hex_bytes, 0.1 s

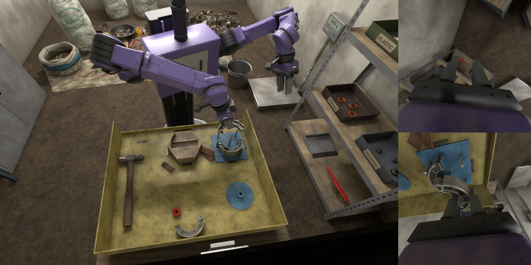R 125 621 468, 37 93 5, -14 0 99, 25. L 367 569 607, 24 91 -35, -35 42 84, 35. Base. Camera 756, 0 83 56, 100 0 0

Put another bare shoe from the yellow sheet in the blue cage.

80E803833800800800FFF8008008008008008009F8800800800
